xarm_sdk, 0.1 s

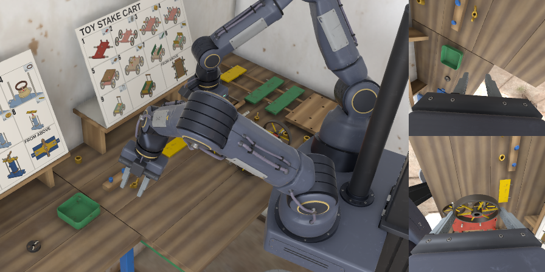R 432 -38 1010, -2 -12 -99, 98 -20 0, 103. L 496 263 948, 25 19 -95, -95 -13 -27, 39. Base. Camera -79 1102 1967, 32 -70 -64, -89 -46 6
right.set_servo_cartesian([432.2, -37.9, 1010.4, -180.0, 6.9, 78.2])
right.set_gripper_position(798)
left.set_servo_cartesian([496.4, 262.9, 948.3, -164.0, 8.3, -79.9])
left.set_gripper_position(298)
base.move(0.0, 0.0, 0.0)

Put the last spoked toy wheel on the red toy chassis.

right.set_servo_cartesian([426.2, -92.8, 1012.8, -180.1, -3.6, 78.2])
right.set_gripper_position(721)
left.set_servo_cartesian([538.6, 245.6, 934.7, -158.5, 14.9, -94.8])
